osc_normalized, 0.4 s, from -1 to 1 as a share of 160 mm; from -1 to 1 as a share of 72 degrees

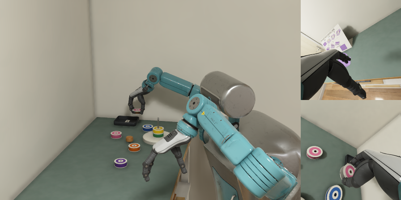R 309 -744 100, 0 1 -100, 61 -79 -1, 37, tips 15 19 124, 21 69 125, 4 72 125. L 453 150 205, 0 0 -100, -100 0 0, 96, tips 15 12 123, 21 -106 124, 4 -106 125. Base. Camera 808 1217 773, -27 -92 -29, -96 28 -1

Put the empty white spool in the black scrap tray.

[0.174, -0.469, -0.230, -0.004, 0.000, 0.011, 0.54, 0.000, 0.000, 0.000, 0.000, 0.000, 0.000, 0.000, 0.000, 0.000, 0.000, 0.000, 0.000, 0.000, 0.000, 0.000, -1.00, 0.000, 0.000, 0.000, 0.000, 0.000, 0.000, 0.000, 0.000, 0.000, 0.000, 0.000, 0.000]
